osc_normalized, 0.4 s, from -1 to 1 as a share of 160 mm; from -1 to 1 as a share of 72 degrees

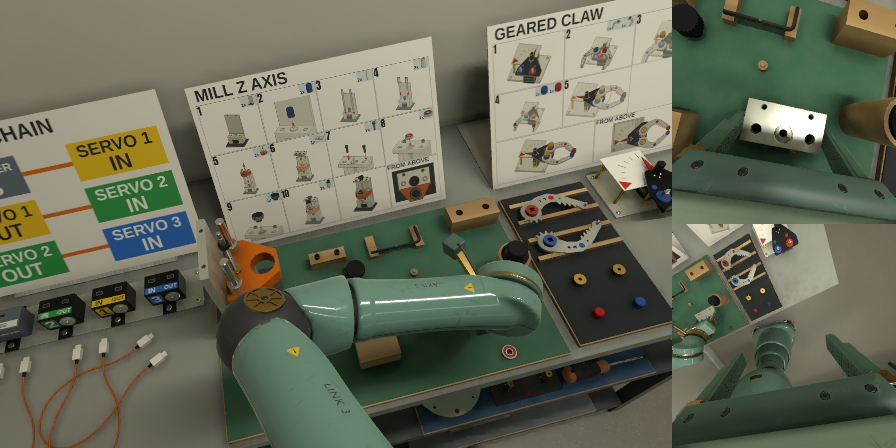R 423 -199 426, 0 0 -100, 0 -100 0, 110. L 464 152 31, 41 9 -91, 20 -98 0, 100. Base. Camera 137 304 737, 58 5 -82, -2 -100 -7

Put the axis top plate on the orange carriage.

[0.000, 0.000, 0.000, 0.000, 0.000, 0.000, -1.00, 0.005, 0.035, 0.137, 0.002, -0.001, 0.014, -0.63, 0.000, 0.000, 0.000]
